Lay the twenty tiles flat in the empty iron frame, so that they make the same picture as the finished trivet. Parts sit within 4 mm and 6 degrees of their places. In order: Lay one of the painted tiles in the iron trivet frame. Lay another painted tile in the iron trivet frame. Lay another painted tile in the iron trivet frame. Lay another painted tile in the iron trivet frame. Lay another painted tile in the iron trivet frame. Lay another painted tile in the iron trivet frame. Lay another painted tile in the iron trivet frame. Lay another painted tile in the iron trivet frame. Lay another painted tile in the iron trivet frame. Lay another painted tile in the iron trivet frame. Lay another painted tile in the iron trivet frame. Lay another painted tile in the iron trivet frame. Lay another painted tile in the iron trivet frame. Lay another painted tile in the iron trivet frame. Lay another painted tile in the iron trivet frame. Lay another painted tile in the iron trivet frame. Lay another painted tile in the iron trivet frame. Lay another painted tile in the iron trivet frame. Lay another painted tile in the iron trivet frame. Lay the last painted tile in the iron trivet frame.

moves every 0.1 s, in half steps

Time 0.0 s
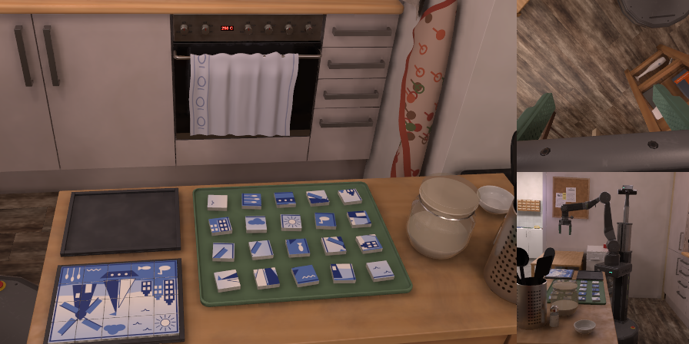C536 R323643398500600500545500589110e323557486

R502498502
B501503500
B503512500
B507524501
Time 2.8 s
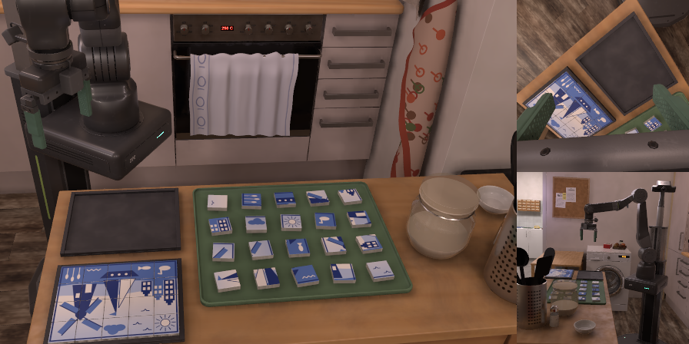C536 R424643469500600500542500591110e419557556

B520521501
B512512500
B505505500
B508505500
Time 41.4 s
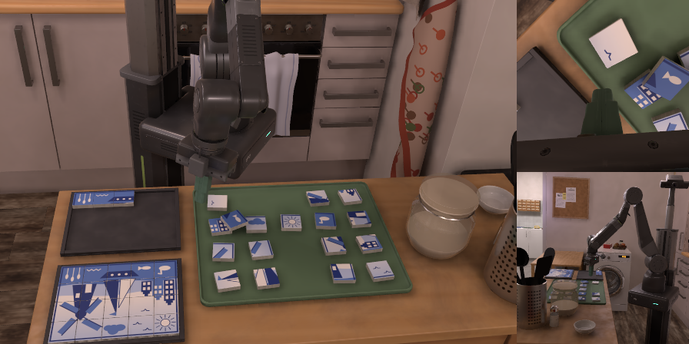C536 R481693483489599496590508457008e494563544

R558494478500552488540
R566498475500560486524
R566500477502560488500
R547502484503544490500
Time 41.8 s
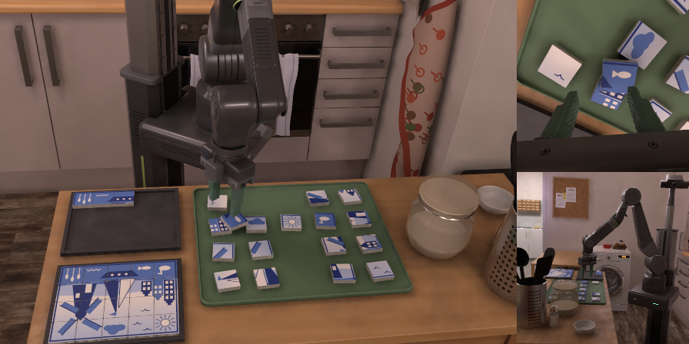C536 R495692478497600499564501423054e498565540

R527502492501524494500
R510502497500510498500
R504500501500504498500
hold
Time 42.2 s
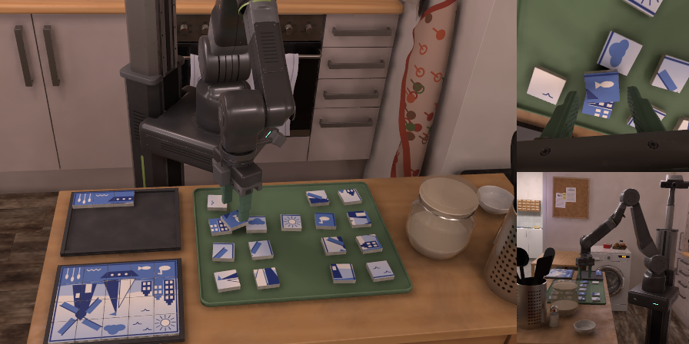C536 R498693476500600500555500416054e499566539

hold
R499516504
R499532504
R500530502
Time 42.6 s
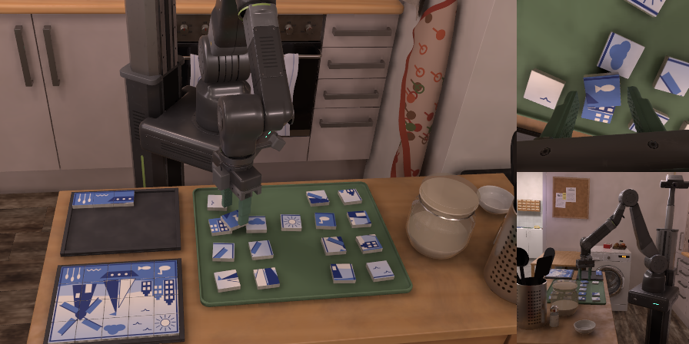C536 R498696477500600500555500416054e500567536

R500518502498500502460
R500508502498500502460
R500500502500500500460
hold
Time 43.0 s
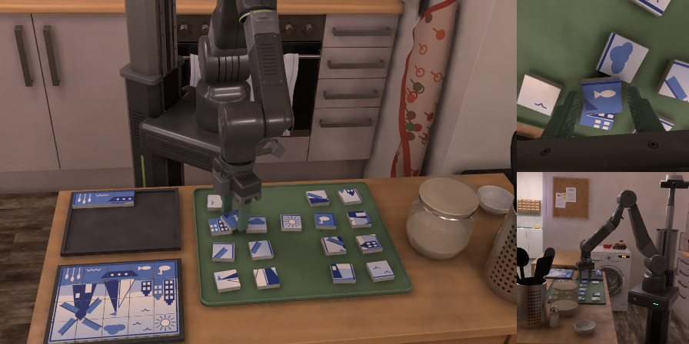C536 R498699477500600500555500416043e500568535

R500498502500500500460
R500498502500500500490
R500496502500500500490
R498482502500500500490
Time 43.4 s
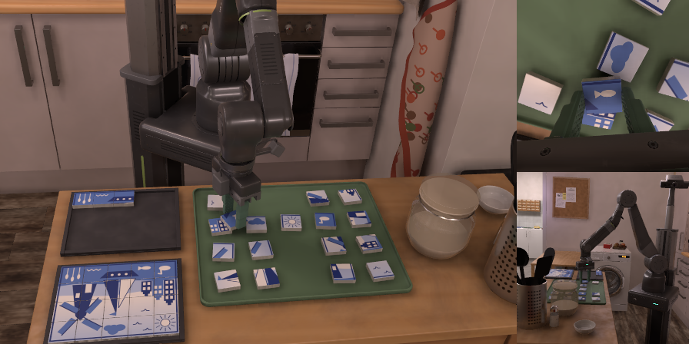C536 R498698477500600500555500416041e500568535

R493468505500498500500
R476470511500486500500
R457480518500470500500
R438486523500458502500
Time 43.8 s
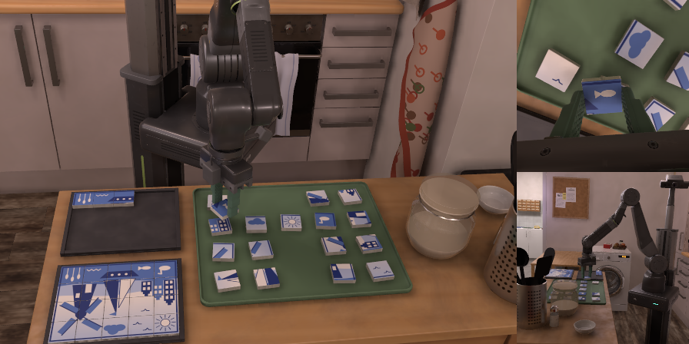C536 R491693479500600500567500426041e497565540

R423490529499448504500
R412494534499440504500
R404500537501434504500
R402504536501432504500
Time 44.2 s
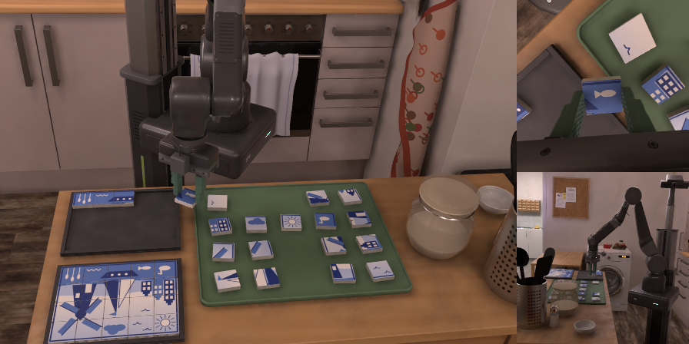C536 R471692486498600499593502464041e489563544

R404506537501434504500
R415508532501440504500
R429512528502448502500
R449518519502462502500
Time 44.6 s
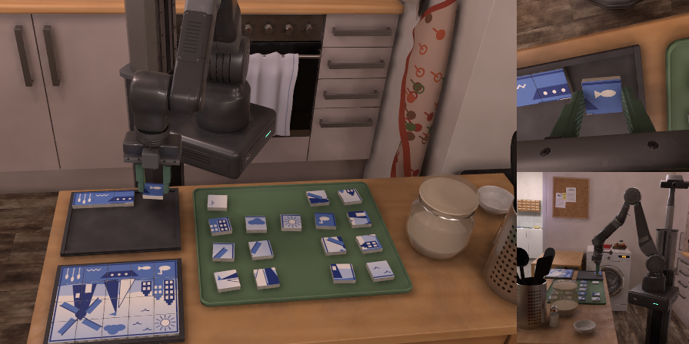C536 R453695492497600499600503506041e481563544

R466518513502476502500
R485510508502488502500
R497502504500496502500
hold
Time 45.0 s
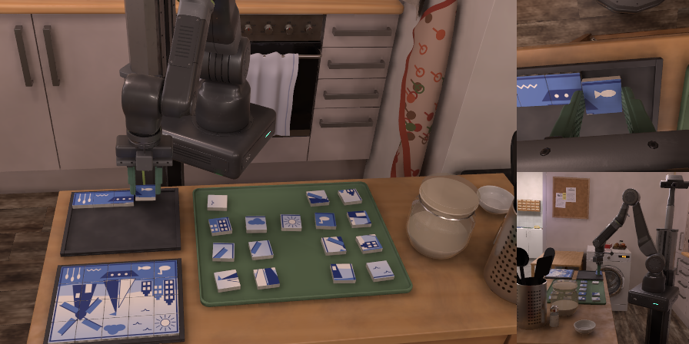C536 R450697493496600499599505514041e479564542

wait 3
R502500500
R504500501
hold
hold
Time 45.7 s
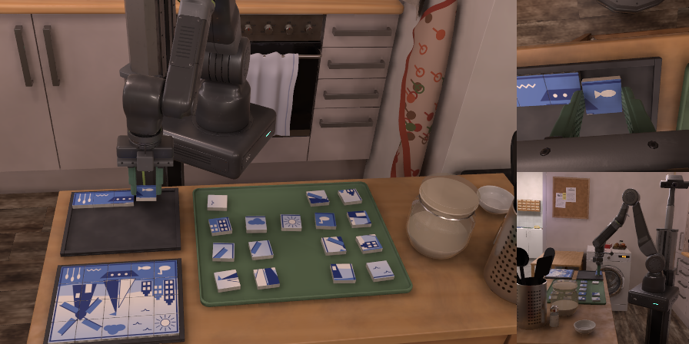C536 R451697493496600499599505514041e479564542

hold
R499506504500500502500
R497512506499500506500
R495514505499500508500
R495510505499500506500
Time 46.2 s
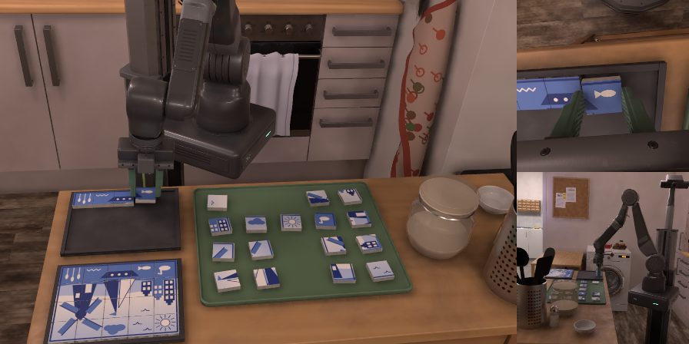C536 R450699494492600499599508514041e479564540

R495508505
R497506504500500500513
hold
hold
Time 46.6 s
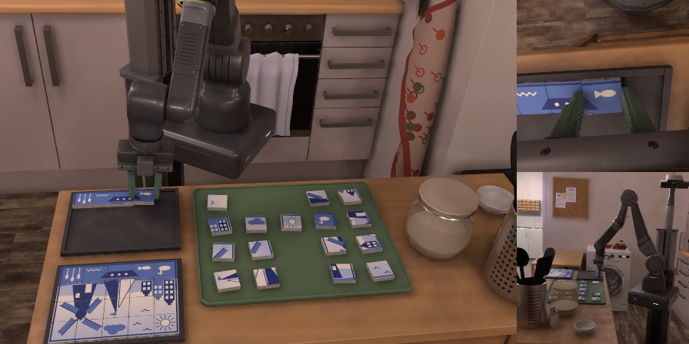C536 R449701494491600499599509514051e478565539

hold
hold
hold
R502486502
R508474501
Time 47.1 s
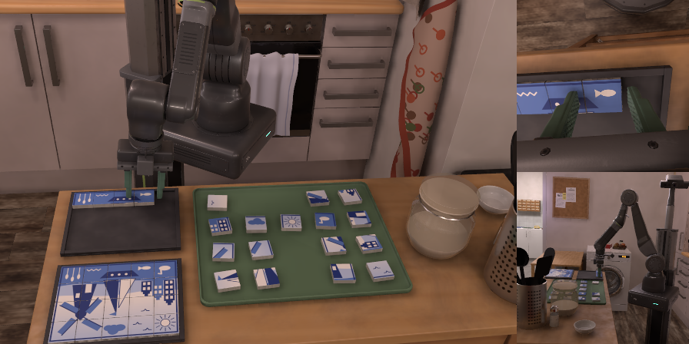C536 R449700494491600499599509514054e479565540

R531476498
R555484494500502500500
R578488491500504498500
R594488489
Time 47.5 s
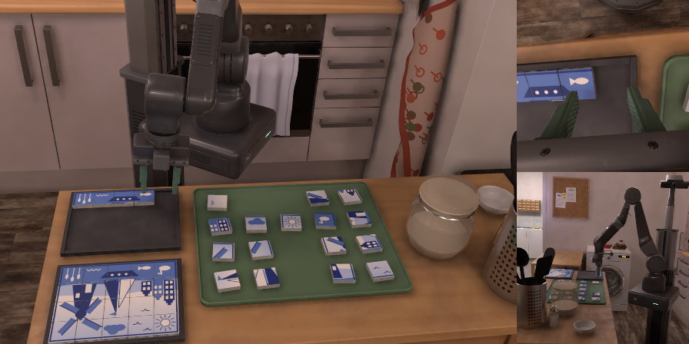C536 R460696493492600499599508512054e484562544

R607490487501504496500
R615492486501504496500
R619494485499504496500
R621496485499504496500
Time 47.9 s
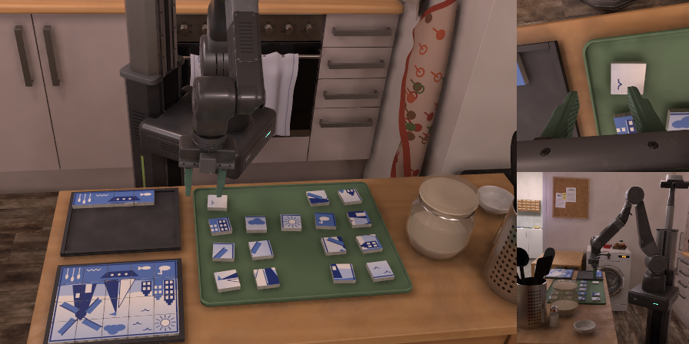C536 R488694489494600499599506509054e497562546

R619498487501504496500
R619498485501504494500
R619500485501504494500
R619502485499504496500
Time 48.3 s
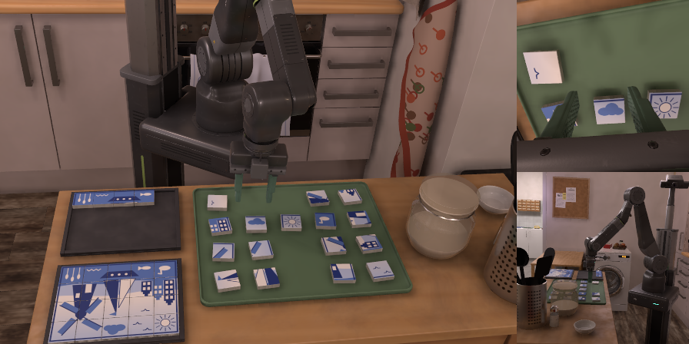C536 R511694486496600500600504507054e505564545

R619504487499504496500
R617504487501504494500
R605506487501504496500
R589508488501504496500
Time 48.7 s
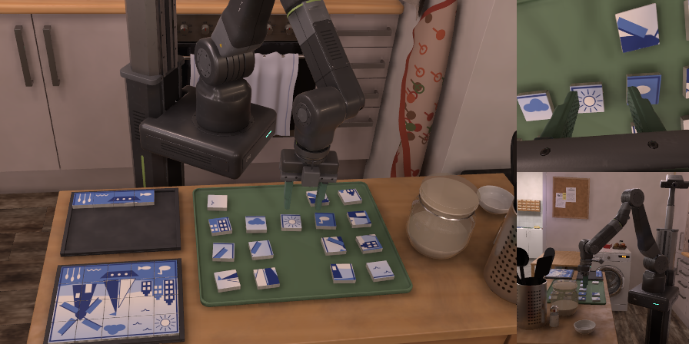C536 R536695483498600500600502504054e517568543

R564510493
R541510496
R520504499
hold
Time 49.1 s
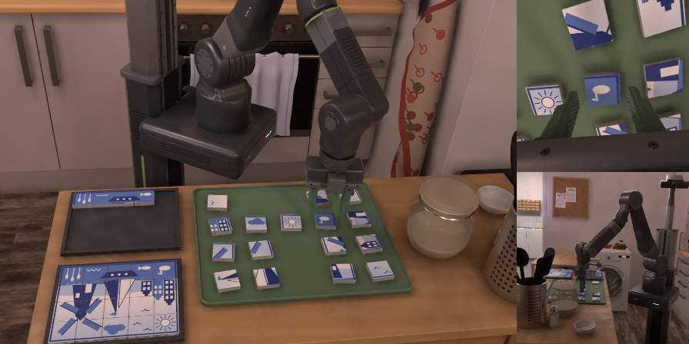C536 R546697482499600500600501503054e522571541

hold
hold
hold
hold
R495498503
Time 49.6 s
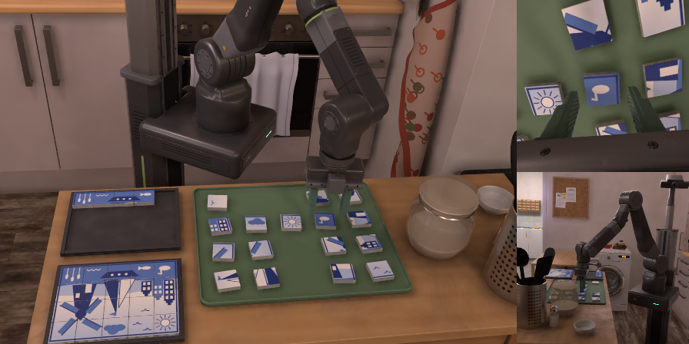C536 R546697482499600500600501503054e522570541

hold
hold
hold
R500512502500502500500
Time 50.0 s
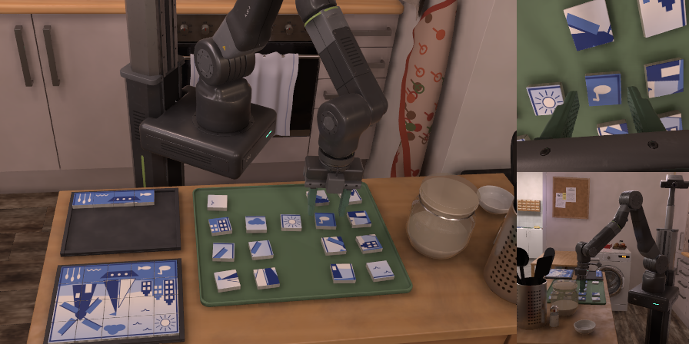C536 R546697482499600500600501502054e522570541

R500522502
R500520500
R500514500498500500460
R500508502498500500460
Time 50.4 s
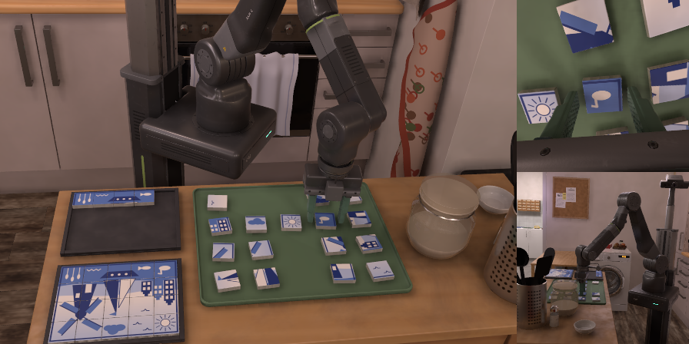C536 R546702482499600500600501502054e524572538

R499502504500500500460
hold
R498498502500500498460
hold
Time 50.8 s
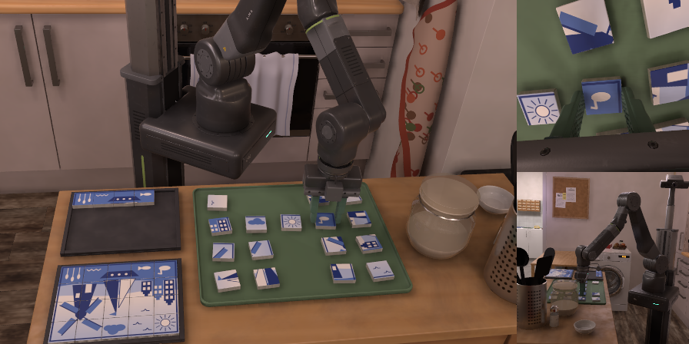C536 R546702482500600500600500502041e524573538

R498494502500500500500
R497482504
R491468505
R471470508
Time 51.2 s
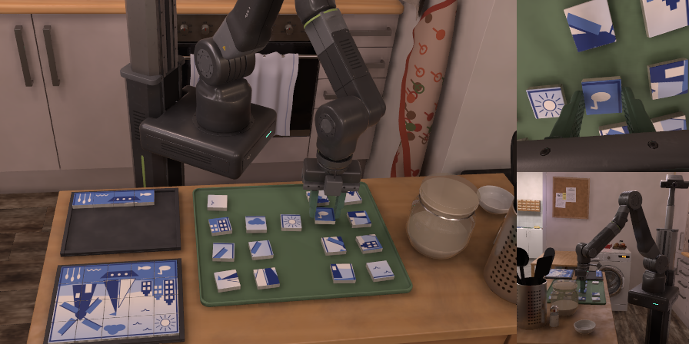C536 R544697482500600500600500502041e522571540

R446478510500498500500
R421484513500496502500
R403486516500496502500
R390490519500496502500
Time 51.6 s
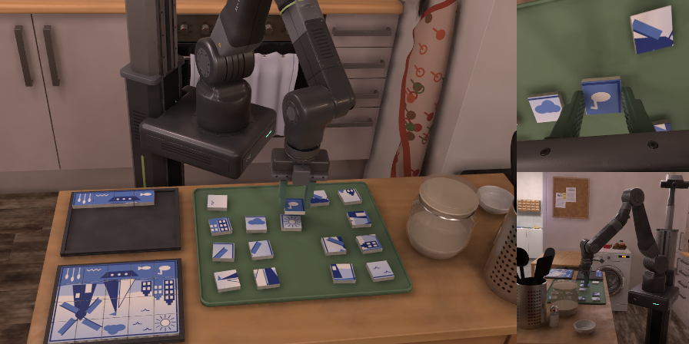C536 R526694485499600500600501504041e513566543

R382492521500496502500
R378494521499494504500
R378496521499494504500
R378498521499496504500
